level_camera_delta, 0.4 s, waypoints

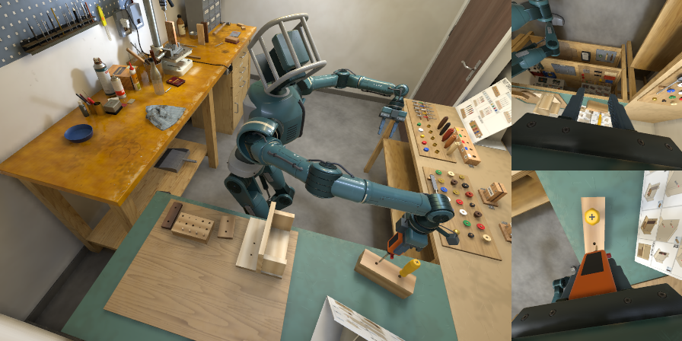R 500 736 369, -2 100 0, -36 -1 -93, 42. L 688 768 978, -23 79 -57, 93 0 -38, 44. Base. Camera 978, 4 74 67, 100 -5 0

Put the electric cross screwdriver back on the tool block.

R503522508499503499490 L500500500 B500500500
